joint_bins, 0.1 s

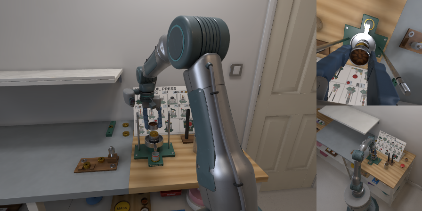R joints -17 19 96 0 65 17, 536 155 145, 0 -1 -100, 0 100 -1, 46. Torso joints 71. Base. Camera -180 167 515, 93 -8 -35, -9 -100 -1

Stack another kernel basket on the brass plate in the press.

128 128 131 128 124 128 107 128 128 128 128
